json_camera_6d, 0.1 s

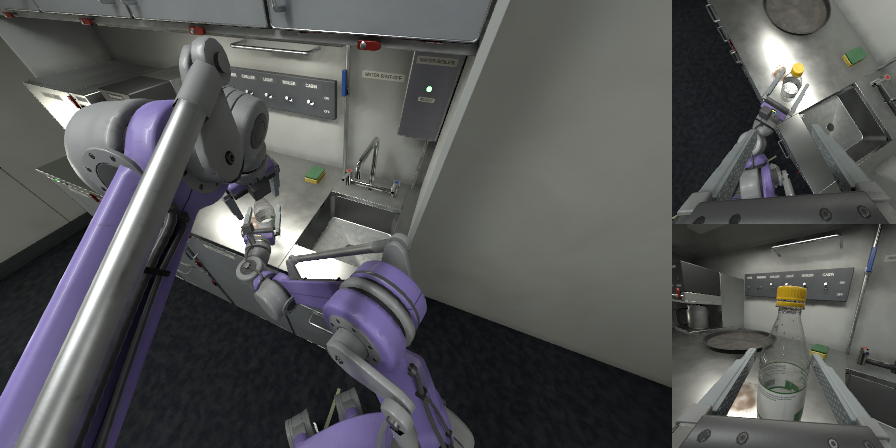R -234 -47 734, -11 -74 67, 99 -8 7, 80. L -169 -46 481, -19 31 93, 73 -59 35, 80. Camera 638, 0 -67 -74
{"right": {"position": [-0.234, -0.047, 0.734], "rotation": [0.000, -0.671, -0.742, 0.994, -0.078, 0.071], "gripper": 0.080}, "left": {"position": [-0.169, -0.046, 0.481], "rotation": [-0.653, -0.749, 0.113, 0.732, -0.586, 0.348], "gripper": 0.080}}

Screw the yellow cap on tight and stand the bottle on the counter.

{"right": {"position": [-0.232, -0.032, 0.720], "rotation": [-0.001, -0.672, -0.740, 0.994, -0.079, 0.071], "gripper": 0.080}, "left": {"position": [-0.169, -0.046, 0.481], "rotation": [-0.652, -0.749, 0.114, 0.733, -0.585, 0.347], "gripper": 0.080}}
